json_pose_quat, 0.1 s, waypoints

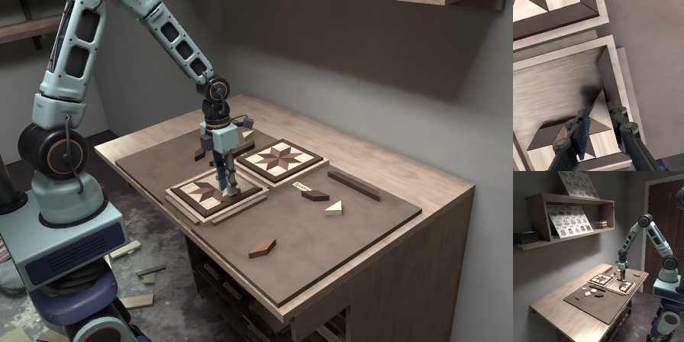R 420 -10 72, -1 -1 -100, -2 -100 1, 30. Base. Camera -132 -950 736, 49 71 -50, 78 -61 -10
{"arm": {"position": [0.420, -0.010, 0.072], "rotation": [0.005, 1.000, -0.009, -0.003], "gripper": 0.030}, "base": [0.000, 0.000, 0.000]}

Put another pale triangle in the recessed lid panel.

{"arm": {"position": [0.415, -0.012, 0.066], "rotation": [0.006, 1.000, -0.012, -0.002], "gripper": 0.022}}
